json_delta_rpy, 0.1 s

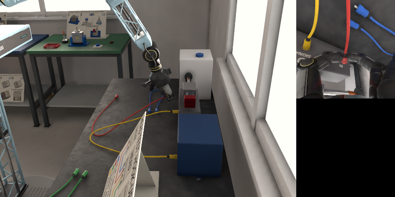R 862 184 83, 27 17 -95, -48 87 2, 7, tips 0 -18 156, 30 126 155, 0 12 158, -30 126 155. Camera 910 -1201 749, -10 90 -43, 100 9 -4

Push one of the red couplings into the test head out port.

{"arm": {"position": {"x": 0.2, "y": -3.9, "z": -4.8}, "rotation": {"roll": -2.0, "pitch": -0.3, "yaw": -4.3}, "grip": 0.00}}
